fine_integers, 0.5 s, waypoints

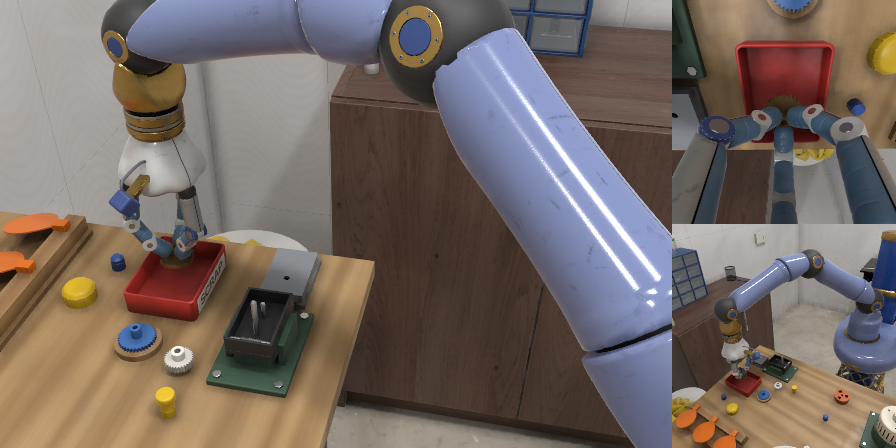R 603 -235 61, 1 1 -100, 92 -39 0, 6, tips 0 -11 146, 10 6 146, -10 5 146. Camera 188 353 600, 28 -75 -60, -94 -34 -1
60273,-23512,6112,-26211,-17267,-163,645,0,-1121,14640,977,582,14634,-973,530,14613

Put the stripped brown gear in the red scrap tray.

60489,-23218,3191,-26212,-17267,-161,0,0,-281,14219,-2,-34,14041,14,-46,14035
